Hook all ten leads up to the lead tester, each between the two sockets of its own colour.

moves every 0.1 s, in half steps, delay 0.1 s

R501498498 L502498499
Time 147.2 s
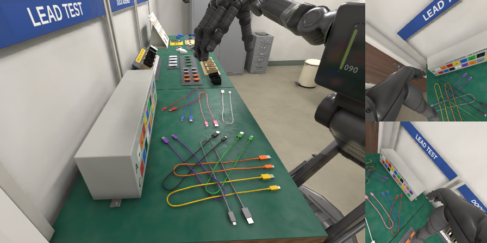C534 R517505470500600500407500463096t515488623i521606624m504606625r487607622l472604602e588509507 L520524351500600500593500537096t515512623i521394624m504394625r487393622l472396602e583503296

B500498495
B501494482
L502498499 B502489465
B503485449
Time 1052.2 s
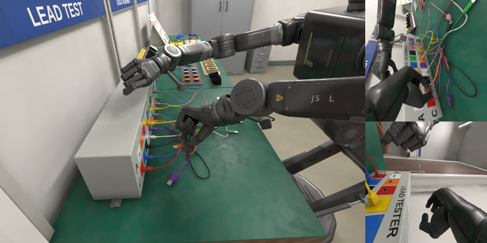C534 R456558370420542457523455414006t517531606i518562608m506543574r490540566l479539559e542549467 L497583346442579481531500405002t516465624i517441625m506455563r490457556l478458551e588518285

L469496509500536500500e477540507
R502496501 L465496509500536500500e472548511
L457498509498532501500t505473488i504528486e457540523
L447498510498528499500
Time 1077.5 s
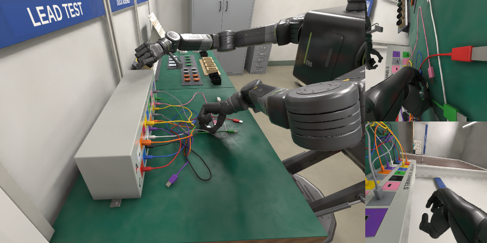C534 R453559429417542463521463410006t517532606i518562608m506543574r490540566l479539559e553552506 L517607393447577463558500419004t517467605i518439607m506457572r490460564l479461558e556542317

Li501509497m500500497r500500497l501500498
Lt501492496m500500497r500500497l500500498
Lm500500497r500500497l500500498
hold
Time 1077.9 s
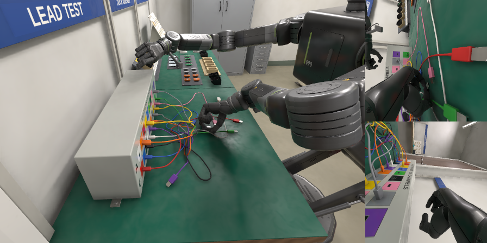C534 R453559429417542463521463410006t517532606i518562608m506543574r490540566l479539559e553552506 L517607393447577463558500419004t517467606i518439607m506457569r490460561l479461555e556542317

Lm500500497r500499497l500499498
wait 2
L503504497m500499498r499499499l500499499
L503500497
L503496497
L503492497t501491496i502510496m500499499r500498499l500499499
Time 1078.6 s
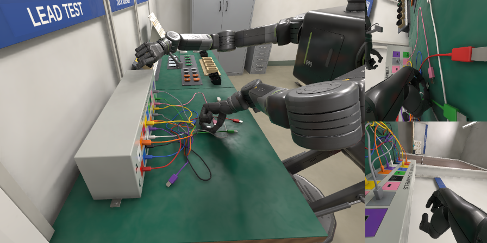C534 R453559429417542463521463410006t517532606i518562608m506543574r490540566l479539559e553552506 L517607393448577463558500419004t517467606i518440607m507456563r490459557l478459552e556542317

L501486498t501492497i501508497
L501484498t501495498i501506498
L502484499t501496498i501505498
L502488499
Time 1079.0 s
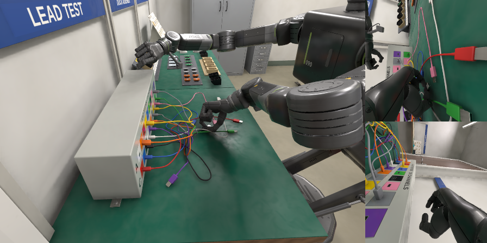C534 R453559429417542463521463410006t517532606i518562608m506543574r490540566l479539559e553552506 L517606393448577463558500419005t517467606i518440608m506455563r490457556l478458551e556541316

L502492499m500500501l500500501e498490501
Lr500500501
hold
hold
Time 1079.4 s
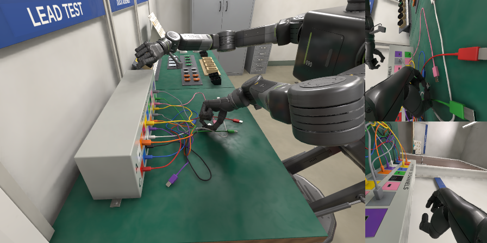C534 R453559429417542463521463410006t517532606i518562608m506543574r490540566l479539559e553552506 L517604393448577462558500419005t518467606i518440608m506455563r490457556l478458551e556539316

hold
hold
L519496515499500502500
L538496530497502505500
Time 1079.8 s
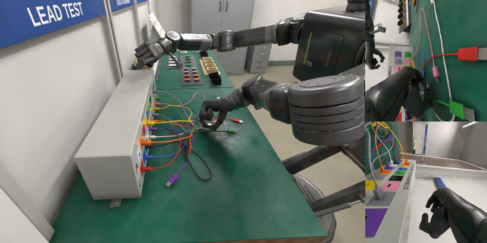C534 R453559429417542463521463410006t517532606i518562608m506543574r490540566l479539559e553552506 L517604393448577462558500419005t518467606i518440608m506455563r490457557l478458552e556539316

L553496543495502506500
L555496542495502506500
L553496543496502507500e478514559
L549498537498502507500
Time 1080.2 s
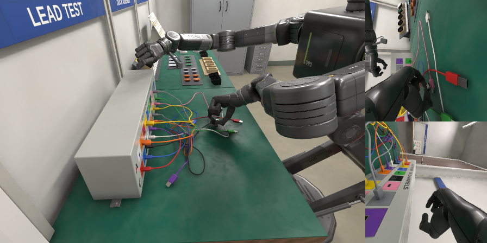C534 R453559429417542463521463410006t517532606i518562608m506543574r490540566l479539559e553552506 L527603401444574461557500418005t518467606i518440608m506455563r490457557l478458552e552543324

L535502527497502505500
L522506516
L511510507
L504512501
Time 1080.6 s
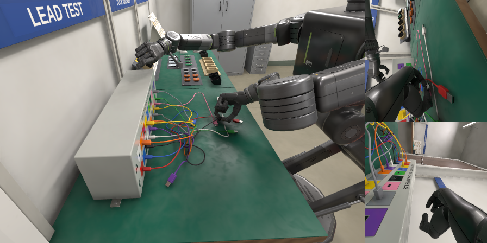C534 R453559429417542463521462410006t517532606i518562608m506543574r490540566l479539559e553552506 L533604406442571461556500417005t518467606i518440608m506455563r490457557l478458552e550545333

L502508499
hold
hold
hold
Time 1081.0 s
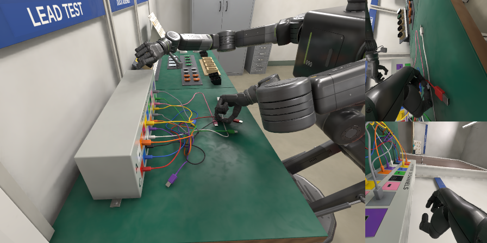C534 R453559429417542463521463410006t517532606i518562608m506543574r490540566l479539559e553552506 L533606406442571461556500417005t518467606i518440608m506455563r490457557l478458552e550547333

hold
Lt500495498
Lt500497498i500503498m500501501r500501501l501501501
Lt500501500i500498499m500501505r500502504
Lt500506501i499493500m500502508r500502506l501503505
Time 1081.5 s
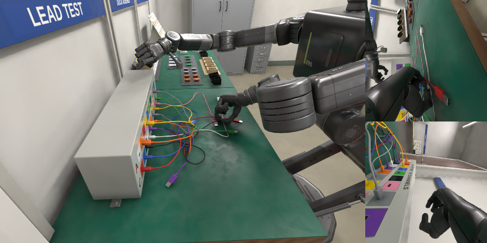C534 R453559429417542463521463410006t517532606i518562608m506543574r490540566l479539559e553552506 L533606406442571461556500417005t518467606i518440608m506455564r490458558l478459552e550547333

Lt500507502i499492500m500500506r500501504l500501504
Lt499506500m500500506l500501503
Lr500500502l500500502
Lt500500499
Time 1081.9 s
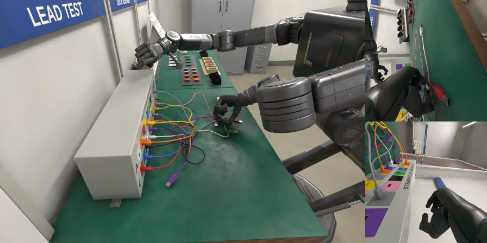C534 R453559429417542463521463410006t517532606i518562608m506543574r490540566l479539559e553552506 L533606406442571461556500417015t517474607i517432608m506456573r490459562l478461557e550547333

Lr500500502l500500502
Lr500500502
Ll501500502
hold
L501496498
L501492498
L502488499
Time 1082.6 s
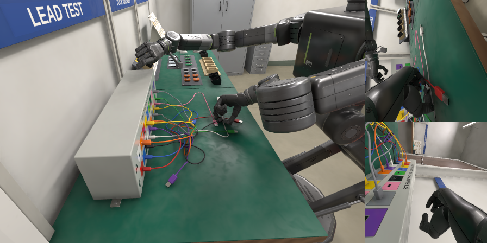C534 R453559429417542463521463410006t517532606i518562608m506543574r490540566l479539559e553552506 L533606406442571461556500417015t517474607i517432608m506456574r490459566l479461560e550547333

L502486499
L502486499
L502484499
L504484499
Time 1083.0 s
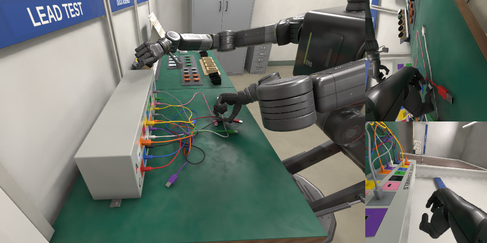C534 R453559429417542463521463410006t517532606i518562608m506543574r490540566l479539559e553552506 L533604406442571461556500417015t517474607i517432608m506456574r490459566l479461560e550546333

L503486497
L501492498
hold
hold
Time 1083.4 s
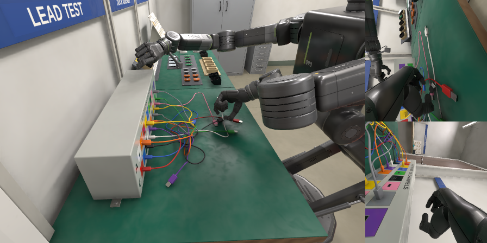C534 R453559429417542463521463410006t517532606i518562608m506543574r490540566l479539559e553552506 L533601406442571461556500417015t517474607i517432608m506456574r490459566l479461560e550545333

hold
L502484499
L502472499e498478501
L501468498
L502476499
